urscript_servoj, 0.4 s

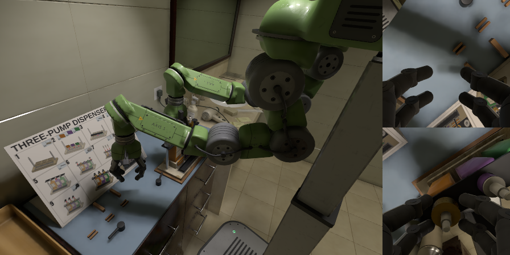R joints -48 12 78 15 131 133 -75, 418 183 187, 0 -1 -100, -26 -96 1, 32, tips 18 -24 146, 18 24 147, -18 24 147, -18 -23 146. L joints 35 -30 90 48 52 -137 -105, 393 418 132, 0 0 -100, 53 85 0, 33, tips 18 25 147, 18 -25 146, -18 -25 147, -18 25 146. Torso joints 759. Base. Camera -80 652 650, 56 -64 -52, -72 -69 8
servoj([-0.8462, 0.2181, 1.3530, 0.2572, 2.2817, 2.3222, -1.3161]) # right
rq_move(191) # right
set_thumb([0.018, -0.024, 0.146]) # right
set_index([0.018, 0.024, 0.147]) # right
set_middle([-0.018, 0.024, 0.147]) # right
set_ring([-0.018, -0.023, 0.146]) # right
servoj([0.6121, -0.5280, 1.5764, 0.8294, 0.9096, -2.3987, -1.8375]) # left
rq_move(188) # left
set_thumb([0.018, 0.025, 0.147]) # left
set_index([0.018, -0.025, 0.146]) # left
set_middle([-0.018, -0.025, 0.147]) # left
set_ring([-0.018, 0.025, 0.146]) # left
set_torso([0.759])
set_base([0.000, 0.000, 0.0000])

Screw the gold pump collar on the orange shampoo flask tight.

servoj([-0.8467, 0.2104, 1.3269, 0.3091, 2.2577, 2.3512, -1.1233]) # right
rq_move(219) # right
set_thumb([0.018, -0.017, 0.146]) # right
set_index([0.018, 0.015, 0.147]) # right
set_middle([-0.018, 0.015, 0.147]) # right
set_ring([-0.018, -0.017, 0.146]) # right
rq_move(187) # left
set_index([0.018, -0.025, 0.147]) # left
set_middle([-0.018, -0.024, 0.147]) # left
set_ring([-0.018, 0.026, 0.146]) # left
set_base([0.000, 0.000, -0.0004])
